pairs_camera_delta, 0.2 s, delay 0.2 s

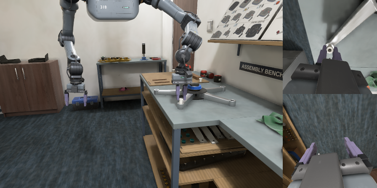R -392 58 1090, -7 97 23, -99 -4 -12, 94. L 204 17 927, 2 97 25, 100 -1 -4, 23. Base. Camera 363, -3 -95 -30

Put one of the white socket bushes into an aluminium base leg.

R: position x=+0 y=+0 z=+0 | L: position x=+0 y=+10 z=+2 rotation rx=+3.5 ry=+17.2 rz=+4.9 grip=-23 | base forward=+0 left=+0 turn_left=+0.0
